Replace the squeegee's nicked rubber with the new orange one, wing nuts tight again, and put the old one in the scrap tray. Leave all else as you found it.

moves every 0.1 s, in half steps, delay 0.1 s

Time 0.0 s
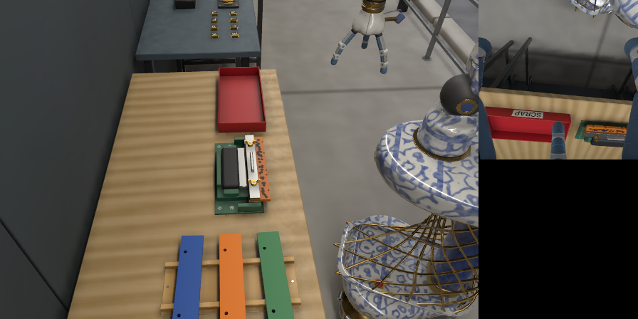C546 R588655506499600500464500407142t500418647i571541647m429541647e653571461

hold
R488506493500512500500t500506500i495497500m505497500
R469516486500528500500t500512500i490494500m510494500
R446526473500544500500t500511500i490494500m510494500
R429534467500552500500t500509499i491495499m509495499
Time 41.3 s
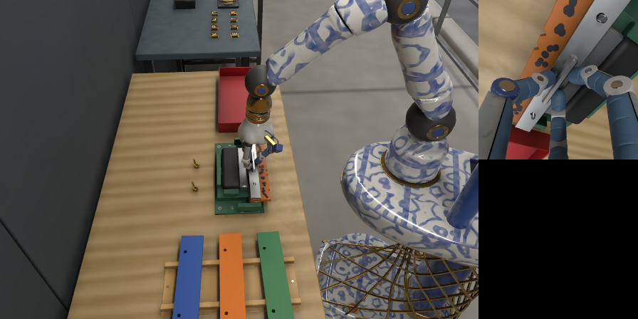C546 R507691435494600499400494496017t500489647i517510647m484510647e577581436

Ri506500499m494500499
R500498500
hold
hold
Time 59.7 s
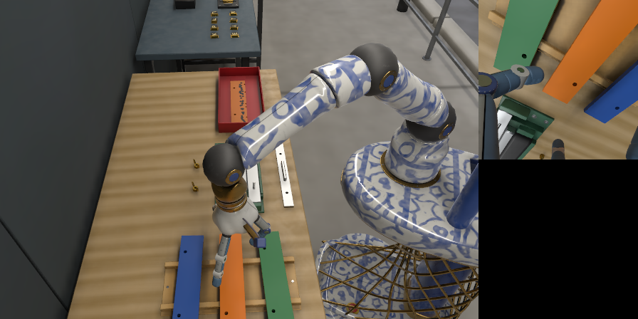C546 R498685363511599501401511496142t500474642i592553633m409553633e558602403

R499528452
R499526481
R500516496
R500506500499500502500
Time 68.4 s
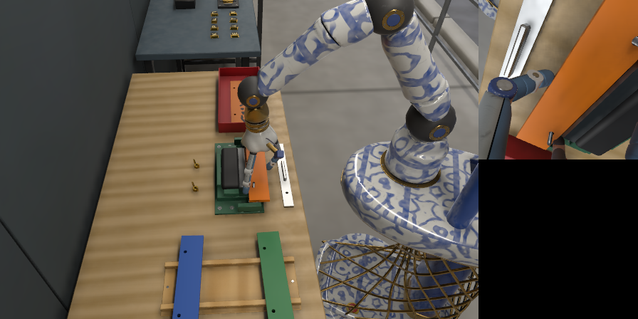C546 R514697435512599500401512499127t500486646i586550637m412552636e570585433

Rt500496499i505503495m495503495
Rt500495500i507504494m494503494
Rt500495500m493503494
R500500500t500495500i505503496m496502497
Rt500495500m499500500
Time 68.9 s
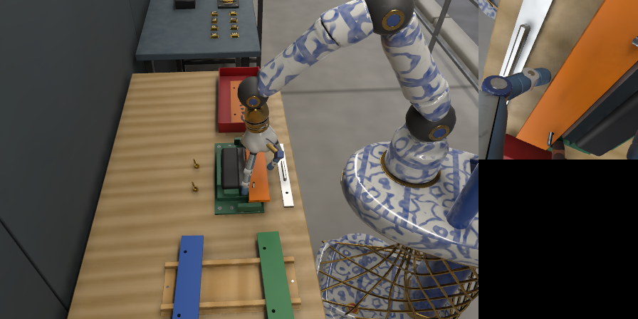C546 R514697435512599500401512499140t500482646i592554632m406554630e570585433

Rt500495500i501500499
Rt500495500
Rt500495500m501499501
hold
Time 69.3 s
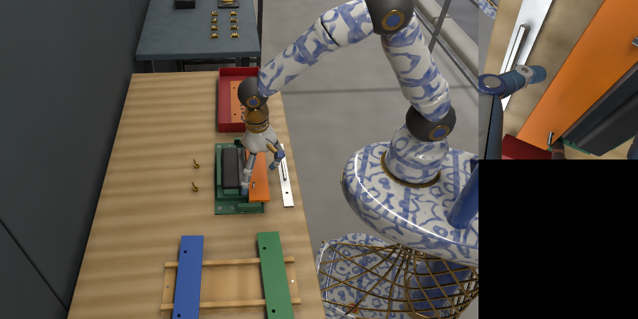C546 R514697435512599500401512499142t500476646i593554631m406554631e570585433

Rt500499499
hold
hold
R496460500t500462501i473484516m527485515
R491424500t500468501i468482516m532482515
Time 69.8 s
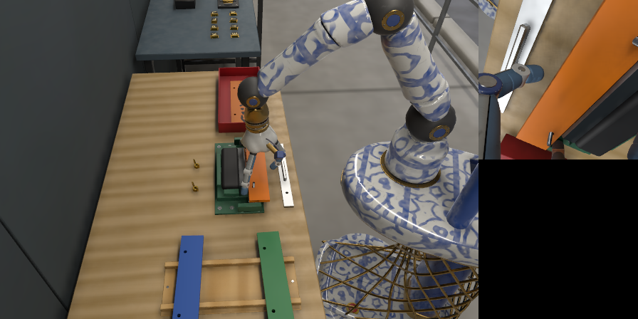C546 R514697435512599500401512499142t500473645i593554631m407553632e570585433

R497428501499500502500i471483513m528484512
R511458501499500502500t500493499i482490504m517490504
R522480501500498504500t500497500i488493501m513493501
R531490501499498506500t500491500i490494500m511494500
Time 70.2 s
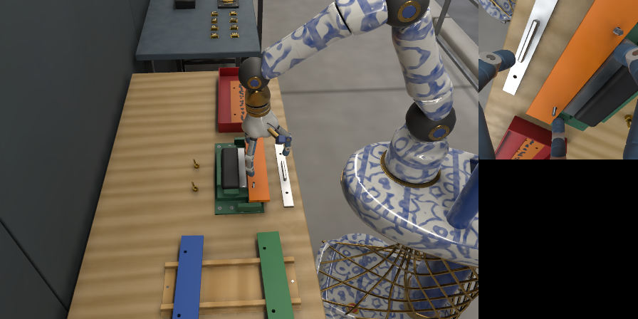C546 R514685435510599500401510498115t500441647i560534647m440535647e577581434

R535496503499500506500t500487500i490494500m510494500
R535498503501500507500i490494500m510494500
R535500503501500507500i490494500m510494500
R535502503499498506500i490494500m510494500
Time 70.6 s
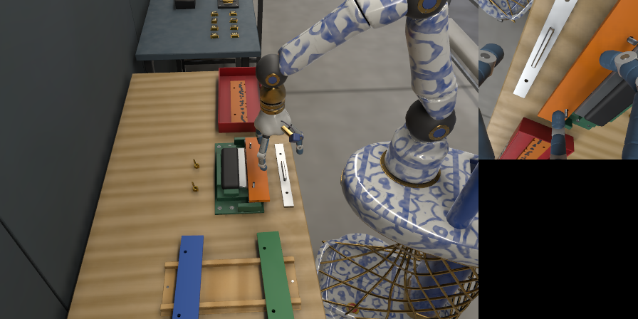C546 R521684436505600500400505498105t500429647i548527647m453528647e585577434

R532506504499498506500i490494500m510494500
R530510503501500507500i490494500m510494500
R527518501501500507500i490494500m510494500
R520526501499500506500i489494500m510494500
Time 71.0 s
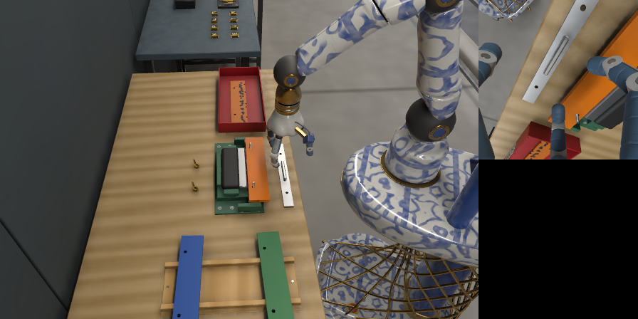C546 R528685436500600500400500497088t500428647i536521647m464521647e593575435

R511530501499498506500t500513500i498499499m502499499
R506528501499498506500t500519500i494497498m505497498
R503520499500500504500t500512500i497498500m503498500
R500512500500500504500t500510500
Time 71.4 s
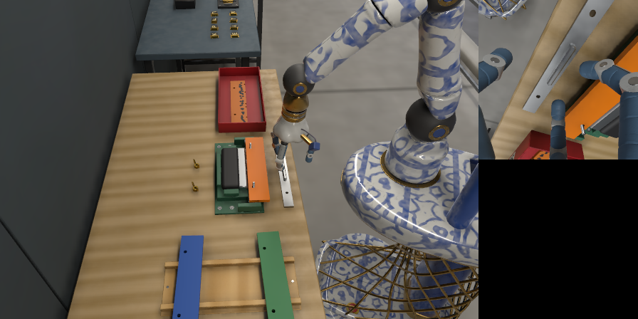C546 R530691437495600499400495496068t500442647i529517646m471517646e593574435

R500504500t500510500i498499501m502499501
Rt500512500
Rt500512500
R500500500t500512500
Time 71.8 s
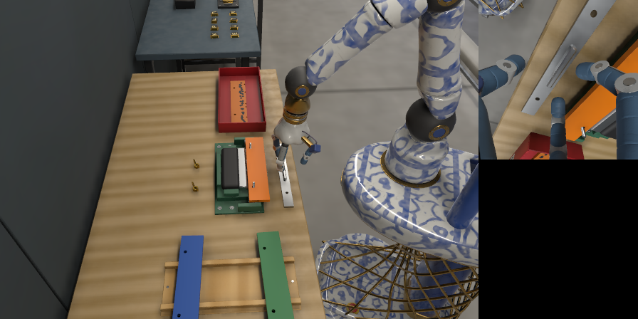C546 R530692437494600499400494496056t500454647i526515647m473515646e593574435

Rt500512500
Rt500503500i498499500m502499500
Rt500504499i493496498m507496498
Rt500503500i501500500m500500501
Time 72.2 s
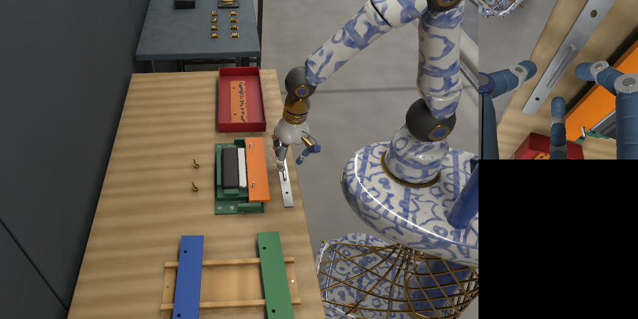C546 R530692437494600499400494496047t500464647i525515647m474515646e593574435

Rt500504499i499499499m502499499
Rt500507498i495497498m505497498
Rt500501500i502501500m498501500
Rt500501501i503502501
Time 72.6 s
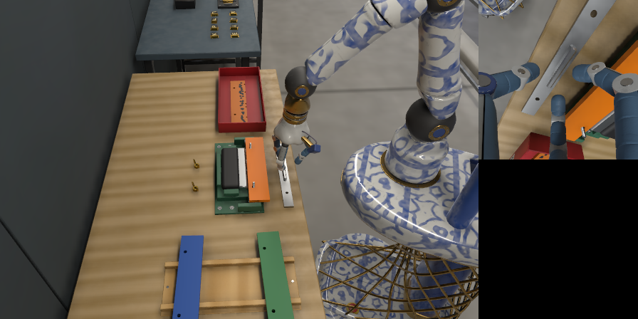C546 R530692437494600499400494496037t500470645i521512645m479512645e593574435

hold
hold
hold
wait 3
R498522499
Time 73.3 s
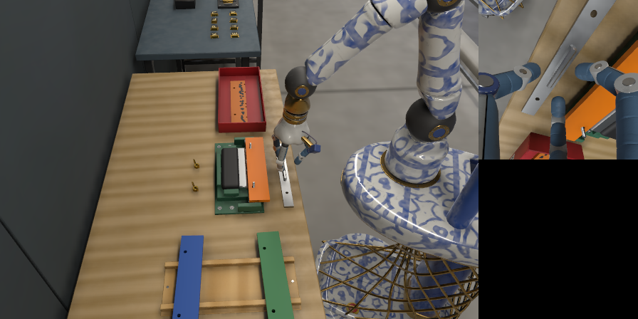C546 R530692437494600499400494496044t500470647i526515646m475515646e593574435

R499542497500502500500
R499542497
R498526499
hold
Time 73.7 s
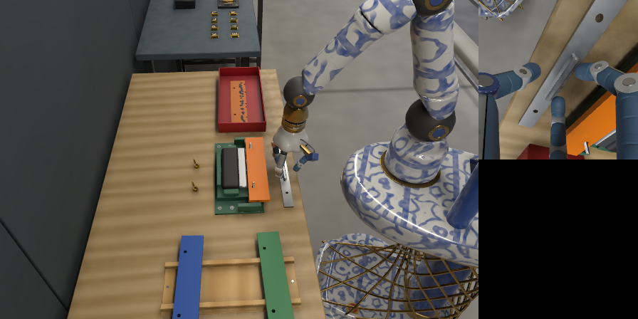C546 R530699436494600499400494497044t500470647i526515646m475515646e588576435

R500504500
hold
hold
Rt500508500i495497500m505497500
Rt500506501
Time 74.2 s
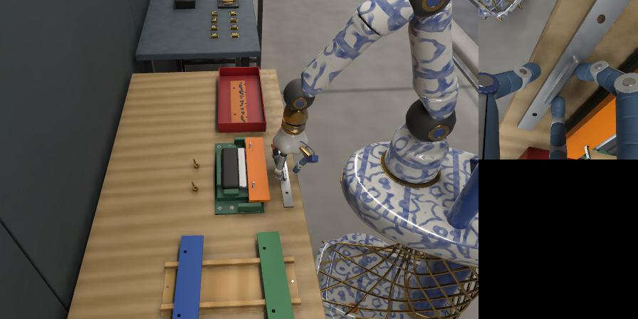C546 R529700436494600499400494497044t500470647i526515646m475515646e587576435

Rt500506501i495497500m505497500
Rt500507501
Rt500508500i498499500
Rt500509499
